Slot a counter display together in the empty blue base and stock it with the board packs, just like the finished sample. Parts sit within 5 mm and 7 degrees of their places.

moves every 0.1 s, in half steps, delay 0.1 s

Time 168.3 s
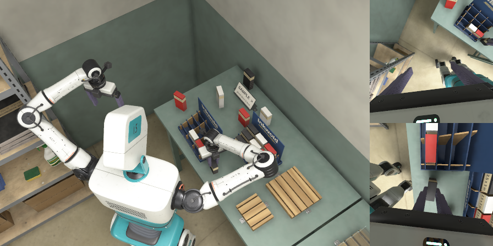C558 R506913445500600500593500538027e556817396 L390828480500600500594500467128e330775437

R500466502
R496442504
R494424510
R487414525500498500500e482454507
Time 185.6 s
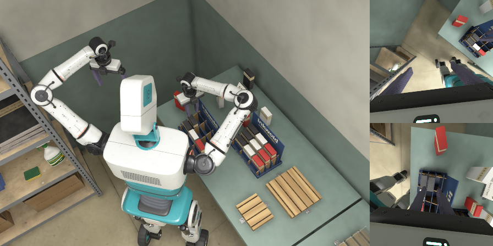C558 R482880505500600501587500549037e543802460 L392828510500600500597500474128e336775463

R568444507498498500500
R587466510e538496458
R599492511
R603508511500498498500
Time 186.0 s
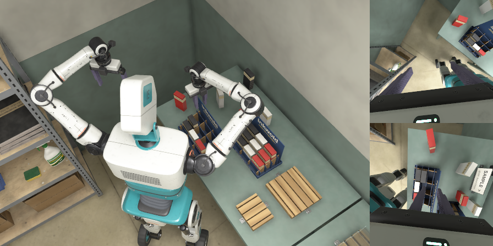C558 R498869508500600500587500549040e551801452 L392828510500600500597500474128e336775463

R603524511500498498500
R601532511
R599540511500498500500
R599544511e527526473
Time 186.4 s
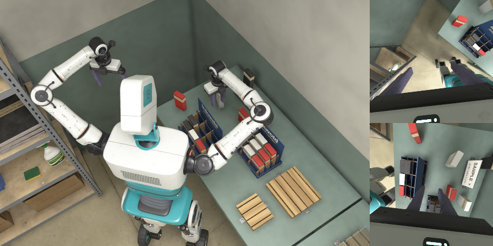C558 R521875510500600500586500550044e559808445 L392828510500600500597500474128e336775462

R595550509
R591552510
R587558510500498498500
R578560508
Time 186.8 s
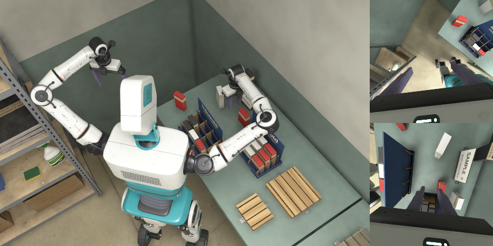C558 R541886512499600500586501551044e564815441 L392828510500600500597500474128e336775462

R552552505
R526540503
R510522502
hold
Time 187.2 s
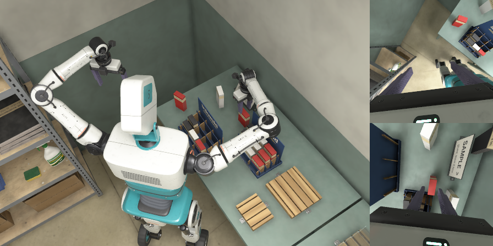C558 R551896514500600499586500552044e565819441 L392828510500600500597500474128e336775462

hold
hold
R498512502502500500500
R498528502
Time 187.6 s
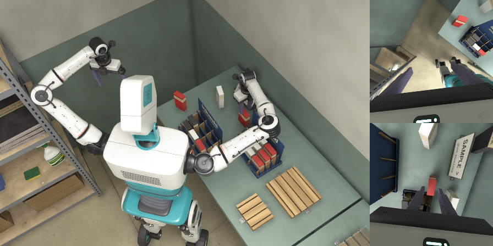C558 R551897514500600500586500552044e565820441 L392828510500600500597500474128e336775463

R498538502
R500540502
R500536500
R500526500
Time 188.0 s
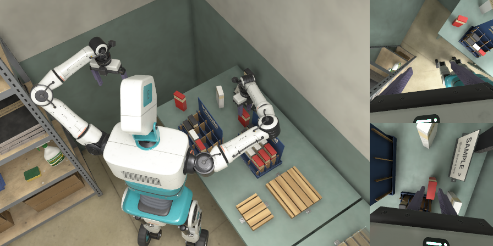C558 R551905514500600500586500552044e565823442 L392828510500600500597500474128e336775463

R500512500
hold
hold
R500500500500500500460
R500500500500500500460
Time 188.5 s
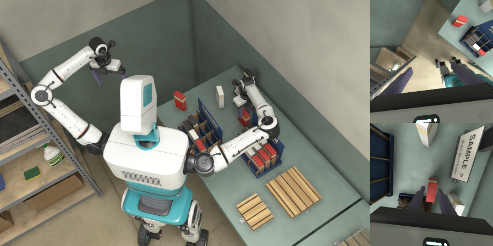C558 R551907514500600500586500552044e565823442 L392828510500600500597500474128e336775463

R500500500500500500460
R498500500500500500460
hold
hold
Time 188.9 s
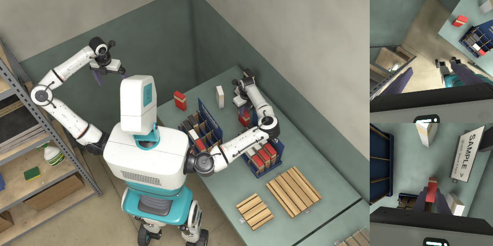C558 R550907514500600500586500552027e565823442 L392828510500600500597500474128e336775463

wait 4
R500484500e500488496
R500464500e500480494
R492438494e501472486
R481420485
